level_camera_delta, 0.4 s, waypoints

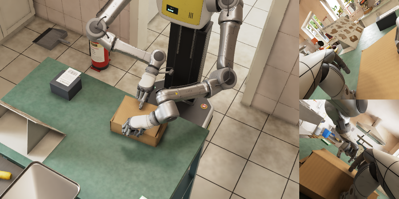R 40 1439 1223, -17 91 -38, -37 -42 -83, 38, tips 12 13 134, 16 88 136, 7 47 77, -11 43 69. L -14 1465 1065, -26 97 -2, 96 26 7, 30, tips 13 -19 134, 16 -83 135, 7 -47 81, -11 -43 71. Base. Camera 2362, 4 75 66, 100 -5 0

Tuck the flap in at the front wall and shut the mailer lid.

R502512504531500486488t501508499i501489499m500500499r500501499 L500501500500500500501t500501500i500501500m500500500r500500500 B500500500
